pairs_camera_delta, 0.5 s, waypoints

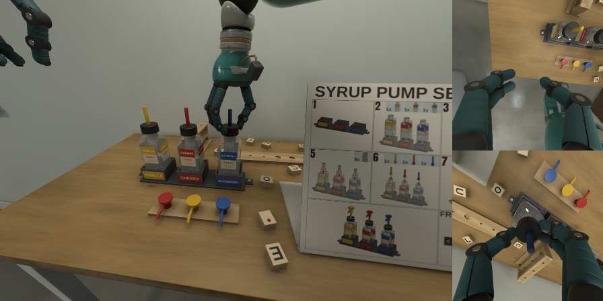R 11 -61 360, -4 88 47, -87 20 -45, 33, tips 0 -26 145, 12 25 147, -12 25 146. L -325 -154 240, 0 88 48, 100 2 -4, 40, tips 0 29 145, 12 -28 147, -12 -28 146. Base. Head 7 29. Camera 287, 0 -88 -48

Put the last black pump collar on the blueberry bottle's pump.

R: position x=+0 y=+2 z=-1 rotation rx=-0.9 ry=+52.9 rz=+29.0 grip=-15 thumb thumb_x=+0 thumb_y=+20 thumb_z=-8 index index_x=+0 index_y=-16 index_z=-4 middle middle_x=+0 middle_y=-18 middle_z=-6 | L: position x=+0 y=+0 z=+0 grip=+1 thumb thumb_x=+0 thumb_y=+0 thumb_z=+0 index index_x=+0 index_y=+0 index_z=+0 middle middle_x=+0 middle_y=-1 middle_z=+0 | base forward=+0 left=+0 turn_left=+0.0
